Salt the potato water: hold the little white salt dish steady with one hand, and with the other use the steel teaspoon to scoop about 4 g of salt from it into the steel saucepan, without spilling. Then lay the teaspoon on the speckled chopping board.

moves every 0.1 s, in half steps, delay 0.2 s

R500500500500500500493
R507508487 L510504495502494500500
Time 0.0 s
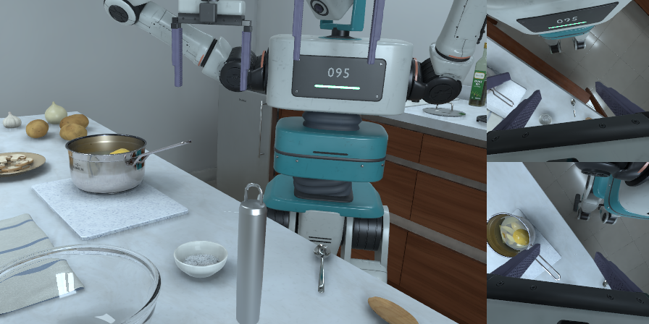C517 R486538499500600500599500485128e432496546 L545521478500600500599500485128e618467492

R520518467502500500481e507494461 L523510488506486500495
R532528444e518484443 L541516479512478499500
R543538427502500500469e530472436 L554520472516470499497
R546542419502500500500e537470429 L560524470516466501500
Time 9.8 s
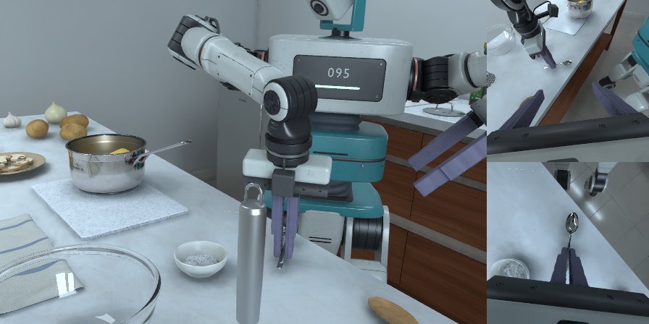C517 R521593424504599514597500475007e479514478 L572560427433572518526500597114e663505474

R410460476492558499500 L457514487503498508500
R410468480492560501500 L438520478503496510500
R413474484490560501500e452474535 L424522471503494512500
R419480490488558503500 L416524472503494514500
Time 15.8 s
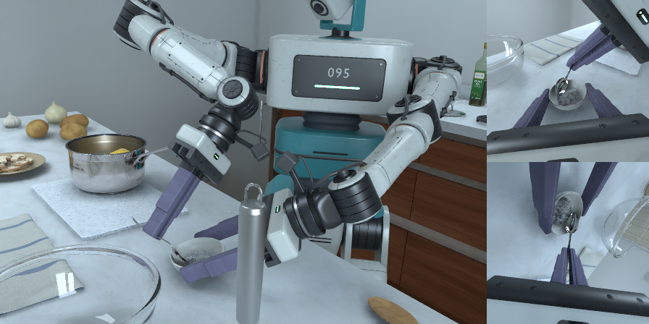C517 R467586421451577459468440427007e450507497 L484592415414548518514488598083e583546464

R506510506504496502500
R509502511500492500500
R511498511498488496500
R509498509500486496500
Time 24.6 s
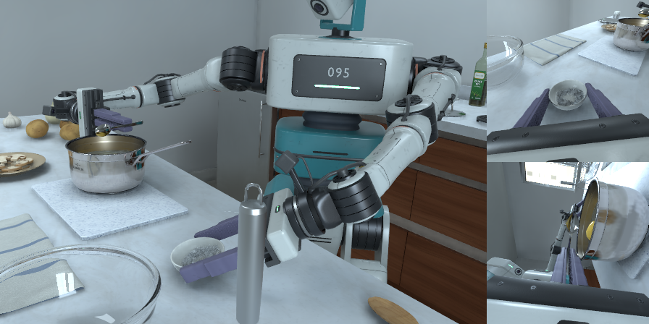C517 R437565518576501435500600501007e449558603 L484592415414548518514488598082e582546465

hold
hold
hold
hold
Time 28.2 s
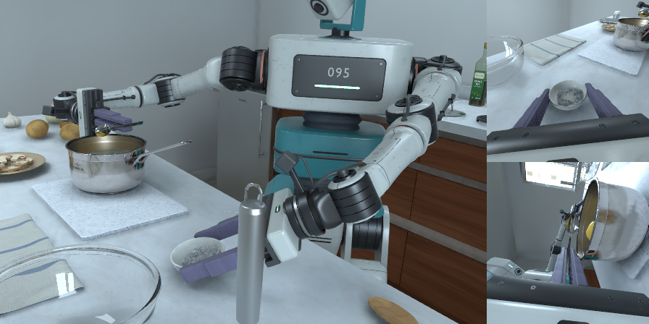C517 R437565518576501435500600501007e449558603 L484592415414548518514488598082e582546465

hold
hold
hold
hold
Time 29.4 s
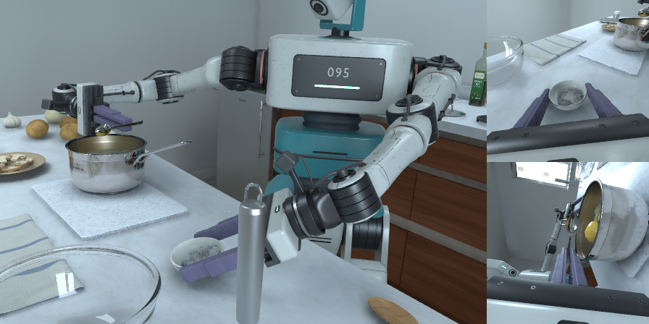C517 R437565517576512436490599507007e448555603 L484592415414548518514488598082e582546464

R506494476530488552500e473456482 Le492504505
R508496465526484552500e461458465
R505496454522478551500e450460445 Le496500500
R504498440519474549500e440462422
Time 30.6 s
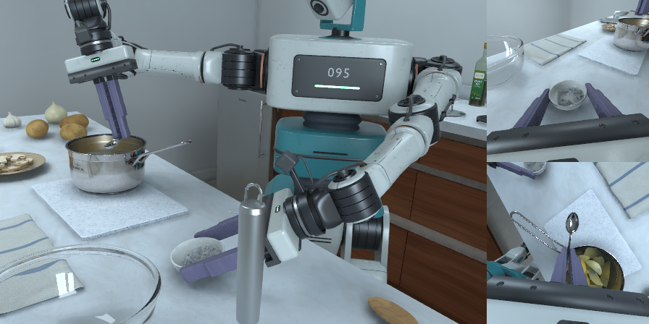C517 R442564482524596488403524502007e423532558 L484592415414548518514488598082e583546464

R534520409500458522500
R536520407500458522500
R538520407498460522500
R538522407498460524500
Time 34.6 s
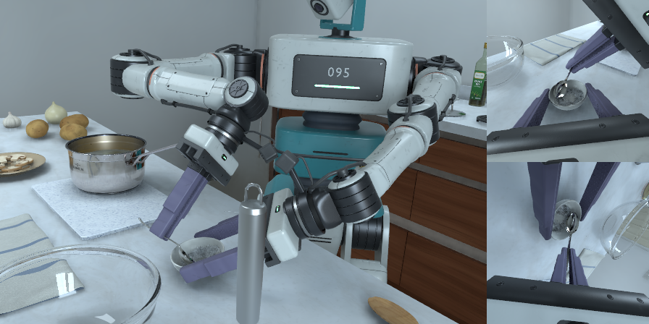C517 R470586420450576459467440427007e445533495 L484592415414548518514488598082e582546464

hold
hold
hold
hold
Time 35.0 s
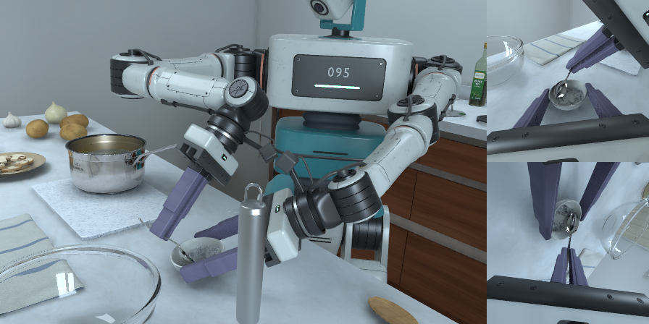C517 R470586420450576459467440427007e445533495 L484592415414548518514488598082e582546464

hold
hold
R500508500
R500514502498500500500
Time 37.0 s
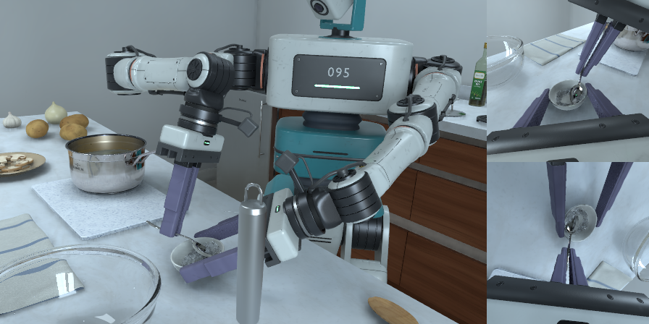C517 R474588426478595480459472413007e443532497 L484592415414548518514488598083e582546464

R500502500531504482500
R500502500529502482500
R500502496527500480500
R500500494520498477500
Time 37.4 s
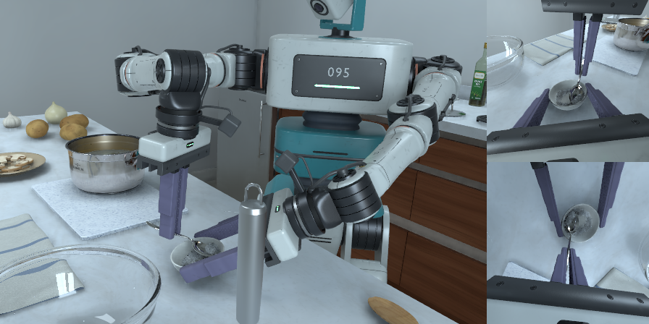C517 R474588426492600504453499412007e450532490 L484592415414548518514488598083e582546464

R496502496508502475500
R490506501498504474500
R488510501492506468500
R490510501492506466500
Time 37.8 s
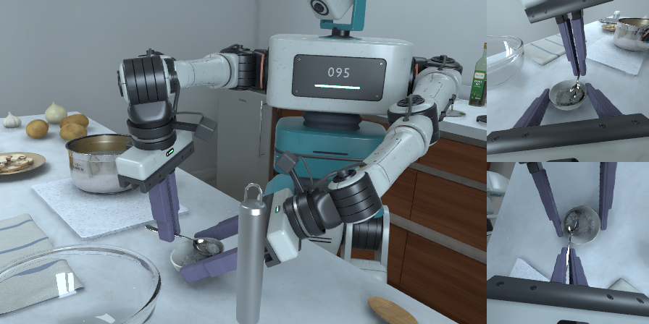C517 R474588425509597522455523414007e458532485 L484592415414548518514488598083e582546464

R492506501492506470500
R494502498492504476500
R496496494492502495500
R497490492489502515500
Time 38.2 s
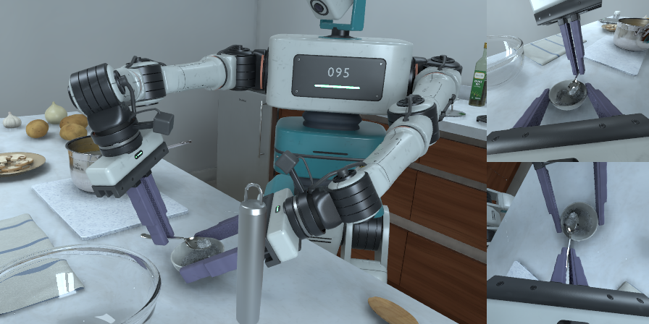C517 R472590425534593515458529414007e451536490 L484592415414548518514488598083e582546464

R499484490486500523500
R497484490486500523500
R497488490489500517500
R497490492491500513500
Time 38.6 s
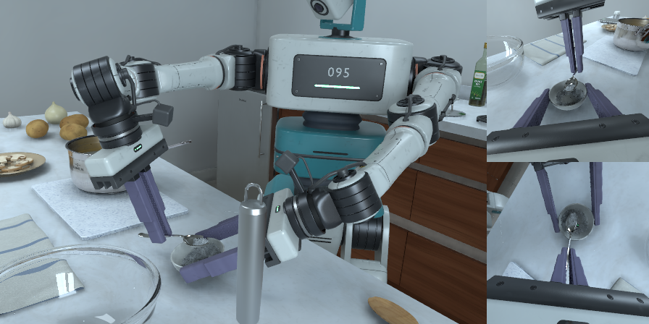C517 R471589424529596507456520412007e447536493 L484592415414548518514488598083e582546464

R500494496
hold
hold
hold
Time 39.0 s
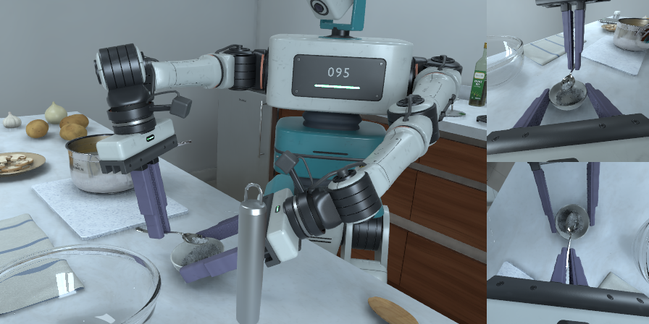C517 R470586422519598500455509411007e445534495 L484592415414548518514488598082e582546464

hold
hold
hold
hold
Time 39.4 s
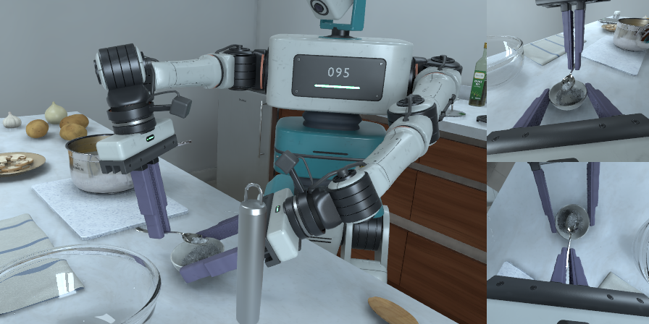C517 R471586422519598500455509411007e445534495 L484592415414548518514488598082e582546464

hold
hold
hold
hold
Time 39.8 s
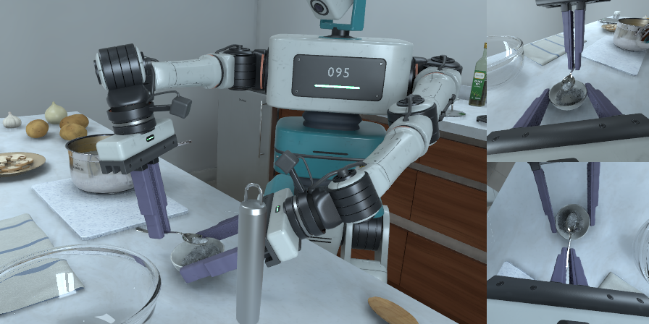C517 R471586422519598500455509411007e445534495 L484592415414548518514488598082e582546464

hold
hold
hold
hold
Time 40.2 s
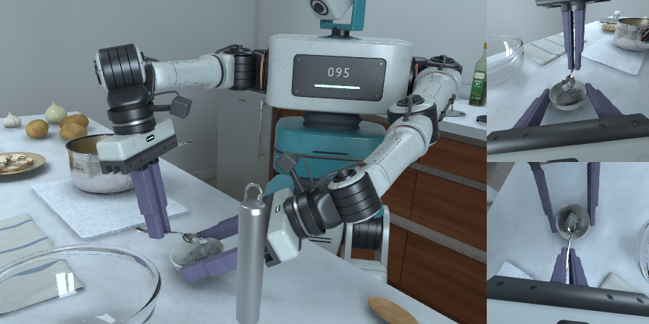C517 R471587422519598500455509411007e445534495 L484592415414548518514488598082e582546464

hold
hold
hold
hold
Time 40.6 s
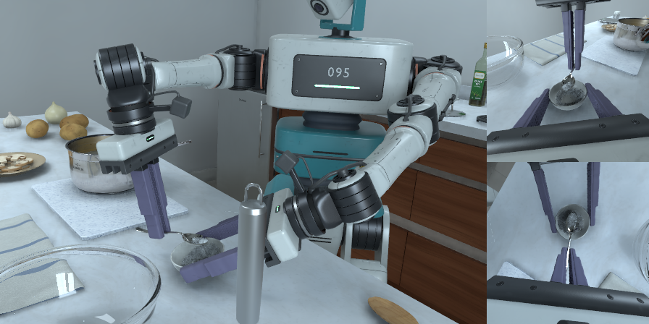C517 R471587422519598500455509411007e445534495 L484592415414548518514488598082e582546464

hold
hold
hold
hold
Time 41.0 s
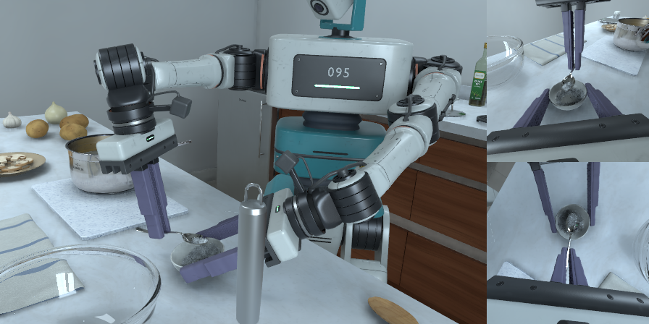C517 R471586422519598500455509411007e445534495 L484592415414548518514488598082e582546464

hold
hold
hold
hold
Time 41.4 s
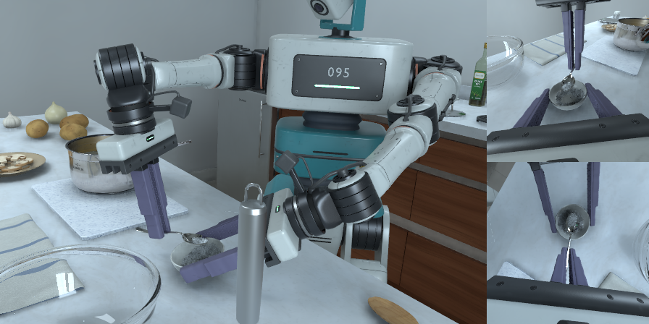C517 R471586422519598500455509411007e445534495 L484592415414548518514488598082e582546464

hold
hold
hold
hold
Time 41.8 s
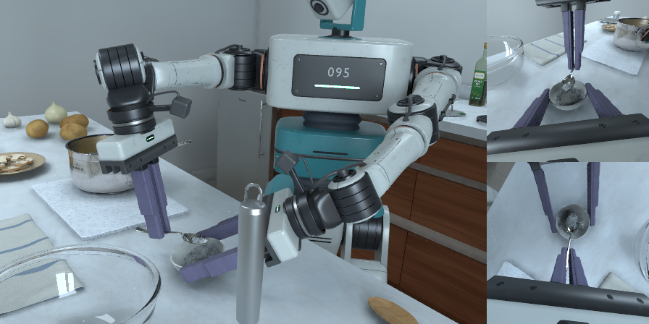C517 R471586422519598500455509411007e445534495 L484592415414548518514488598082e582546464

hold
hold
hold
hold
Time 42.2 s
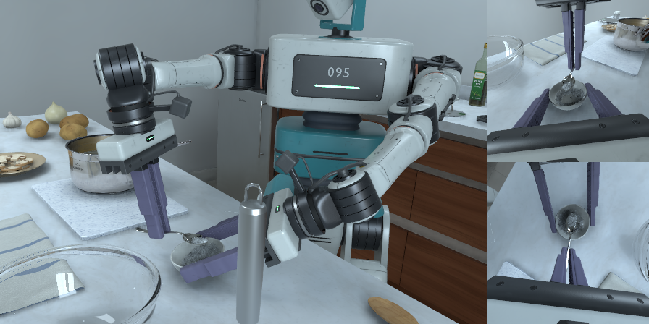C517 R471586422519598500455509411007e445534495 L484592415414548518514488598082e582546464

hold
hold
hold
hold
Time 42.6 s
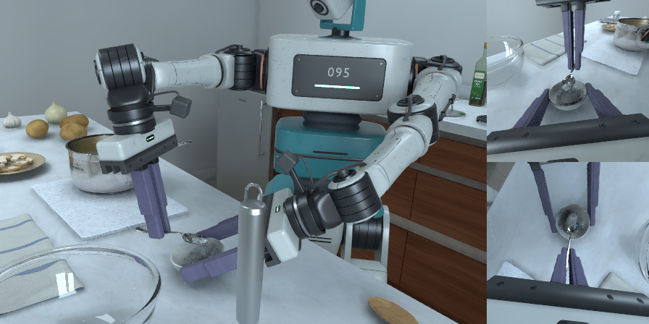C517 R471586422519598500455509411007e445534495 L484592415414548518514488598082e582546464

R491494509500504502500
R479486519498508502500
R466478530498512500500
R456472537498518498500
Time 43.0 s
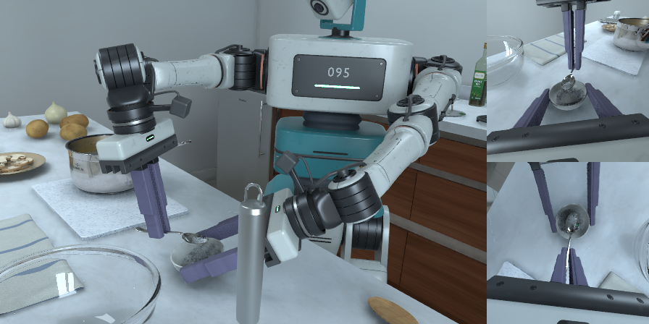C517 R470586423519598500453509412007e445534496 L484592415414548518514488598082e582546464

R449468546498522498500
R444464556496524500500
R442464566498530500500
R441468574498534500500
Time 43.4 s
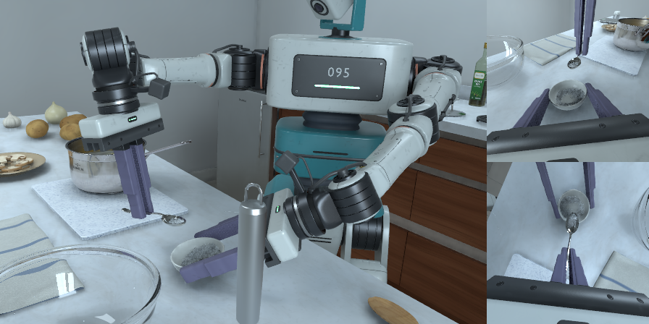C517 R461581431519598496443507418007e436533506 L484592415414548518514488598082e582546464

R444472582500536500500
R446474588502540500500 L500500498498500502500
R448476588502542500500 L500500500495500508500
R452478588502540500500 L502500502493500513500
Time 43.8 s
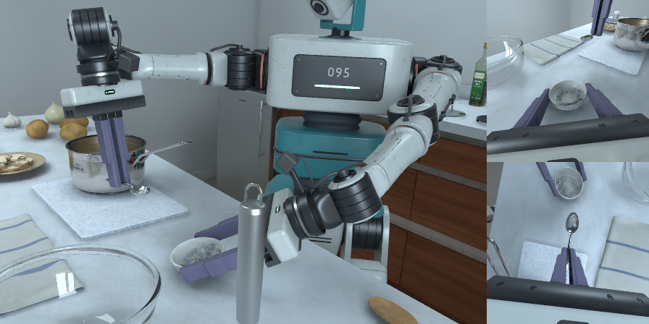C517 R448573447516598489424505435007e427532525 L484592415414548518514488598082e582546464

R458480589502540498500 L506500502493500513500
R462484593502540498500 L504502502493500513500e531506486
R471488596502540498500 L502500500493500515500
R481492598504538496500 L502500500493500513500
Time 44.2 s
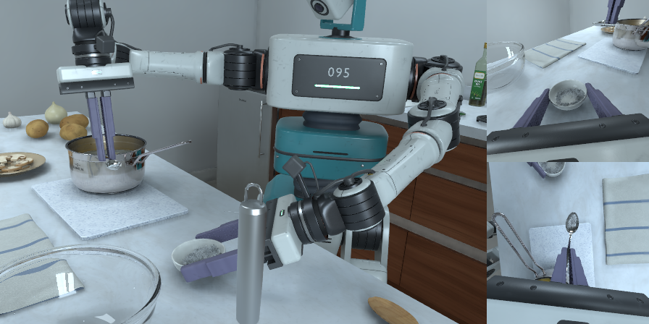C517 R438569466512598485408506462007e423532546 L484592415411542516515493599082e591547460

R489496597504534496500e512506593 L502500502495500508500
R495500597504532494500e518512593 L502500500498500506500
R499500594503532490500e526514588
R502500588503532484500
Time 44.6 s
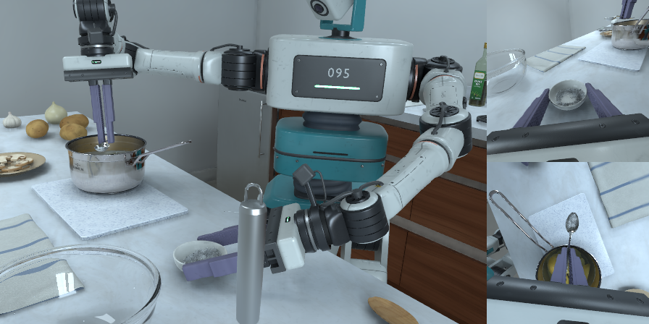C517 R433567485510598483401508487007e425532567 L484593415408536515515499599083e596549459

R505500574500532476500e536504580 L500500502498500500500
R508500558498532468500e537498570
R509498539495530462500
R512498523493526458500 L500500498
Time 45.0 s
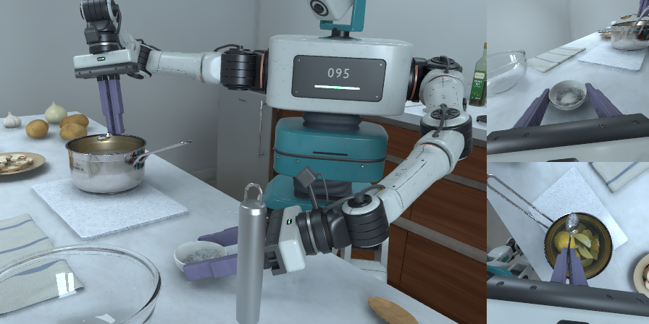C517 R434567506517597480403520514007e432535587 L485593415407534515516500599083e596550459

R511498513489524459500
R511498509487524459500
R511496509483522459500
R509496507481520459500e528530530
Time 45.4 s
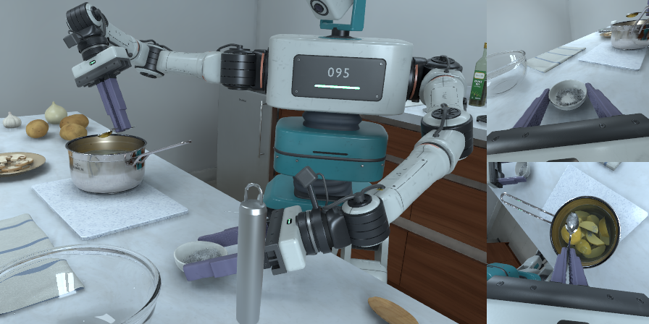C517 R436566513540586469418549531007e438536597 L485593415407534514515501599082e596550459

R505498508479516459500
R503498508479512459500
R503498508477510459500
R501498508475506460500
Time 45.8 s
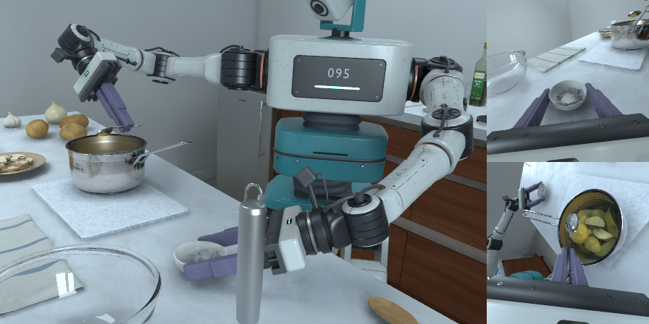C517 R438566514556568453440572534007e445542603 L485593415407534514515501599082e597550459

R497498508475502460500e508540497
R497500508475500460500e505544492
R497500508475500462500e503540490
R497498508480500467500e501532490
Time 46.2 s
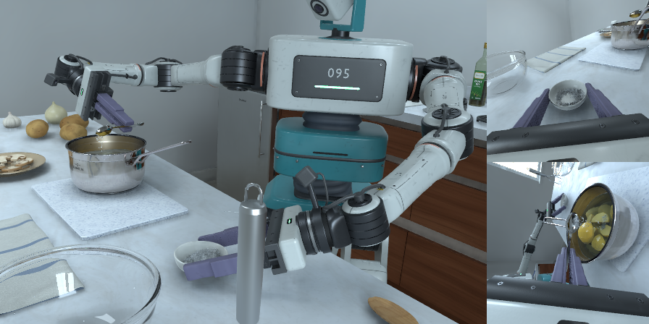C517 R438565516570539439468592521007e448549605 L485593415407534514515501599082e597550459

R499498508484500475500e503530492
R498500504489500483500e504522494
R500500502493500490500
hold
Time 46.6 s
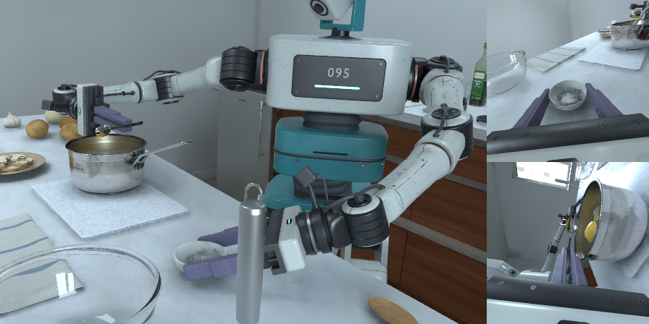C517 R437565518576505435496600503007e448557603 L485593415407534514515501599082e596550459

hold
hold
hold
hold
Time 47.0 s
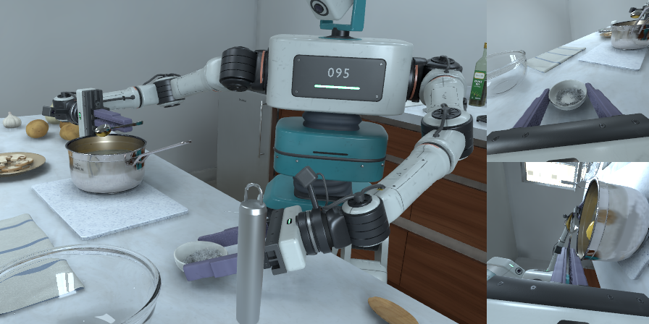C517 R437565518576500435500600500007e449558602 L485593415407534514515501599082e596550459

hold
hold
hold
hold
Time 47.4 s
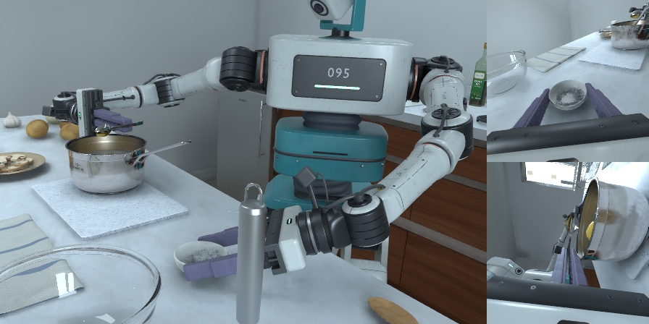C517 R437565518576500435500600501007e449558602 L485593415407534514515501599082e596550459

hold
hold
hold
hold
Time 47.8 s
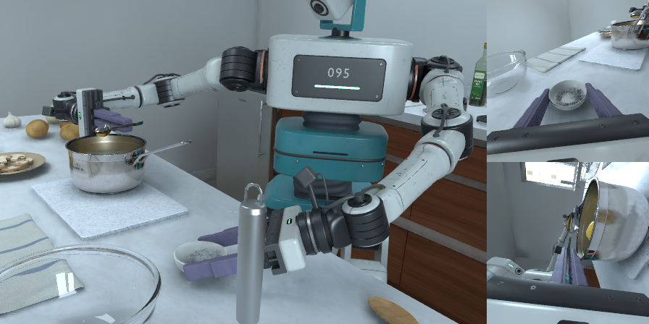C517 R437565518576500435500600501007e449558602 L485593415407534514515501599082e596550459

hold
hold
hold
hold
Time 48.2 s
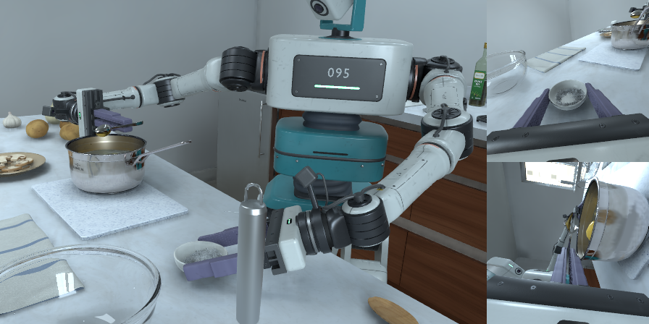C517 R437565518576500435500600501007e449558602 L485593415407534514515501599082e596550459

hold
hold
hold
hold
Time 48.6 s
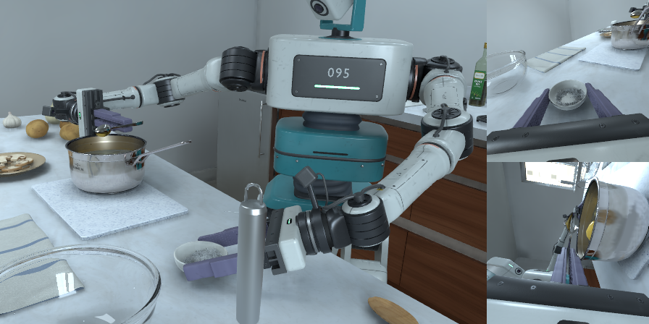C517 R437565518576500435500600501007e449558602 L485593415407534514515501599082e596550459

hold
hold
hold
hold
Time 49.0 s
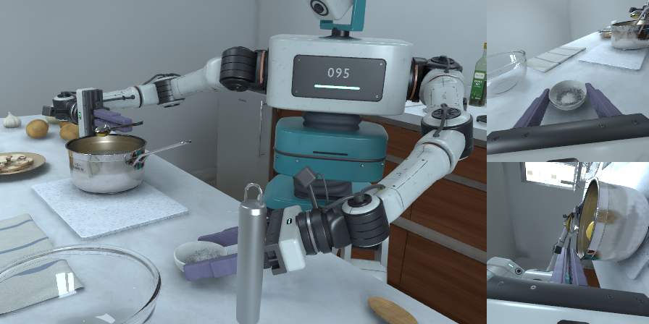C517 R437565518576500435500600501007e449558602 L485593415407534514515501599082e596550459

hold
hold
hold
hold
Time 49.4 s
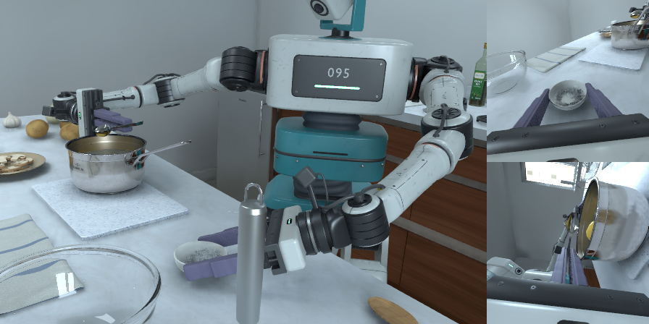C517 R437565518576500435500600501007e449558602 L485593415407534514515501599082e596550459

hold
hold
hold
hold
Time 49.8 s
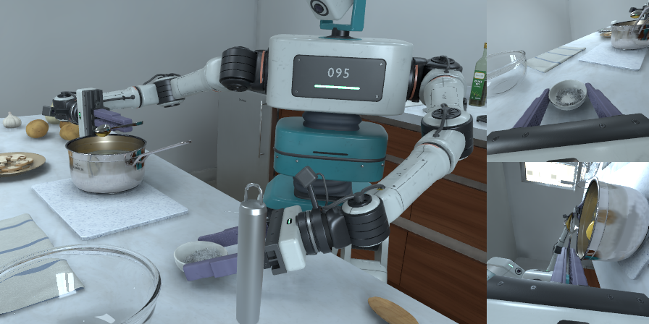C517 R437565518576500435500600501007e449558602 L485593415407534514515501599082e596550459

hold
hold
hold
hold
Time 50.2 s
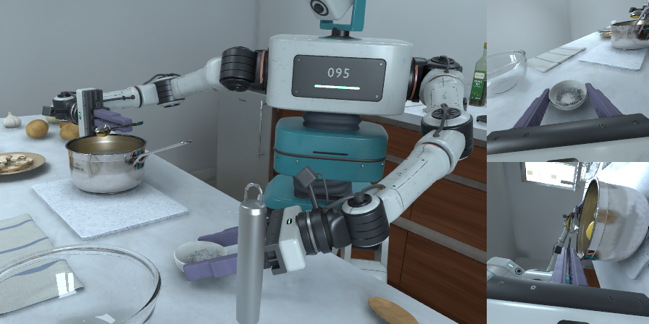C517 R437565518576500435500600501007e449558602 L485593415407534514515501599082e596550459

hold
hold
hold
hold
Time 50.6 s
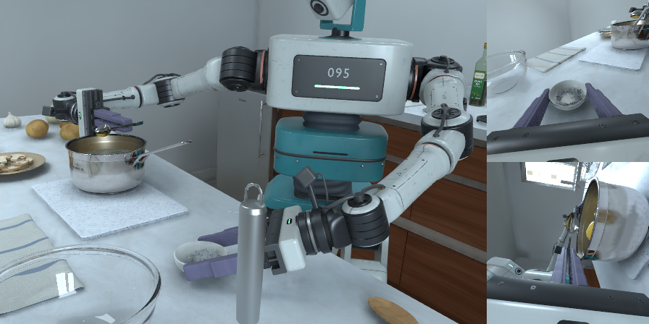C517 R437565518576500435500600501007e449558602 L485593415407534514515501599082e596550459

hold
hold
hold
hold
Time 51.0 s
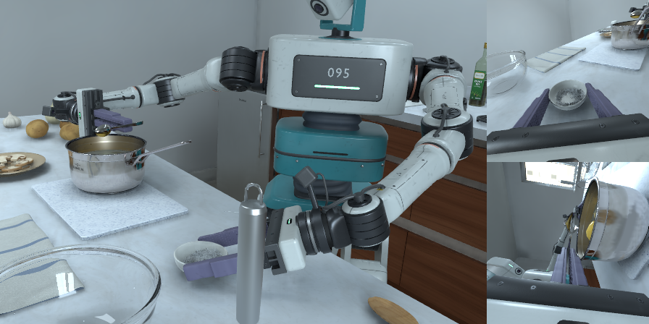C517 R437565518576500435500600501007e449558602 L485593415407534514515501599082e596550459

hold
hold
hold
hold
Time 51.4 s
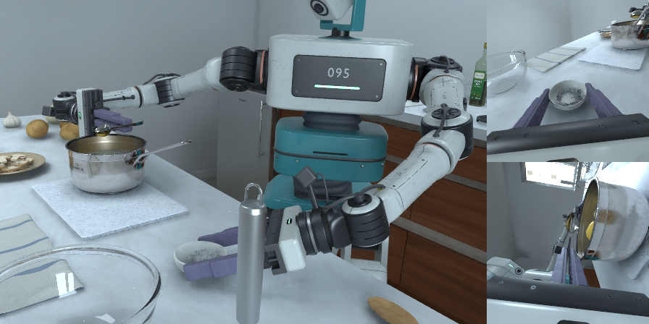C517 R437565518576500435500600501007e449558602 L485593415407534514515501599082e596550459

hold
hold
hold
hold
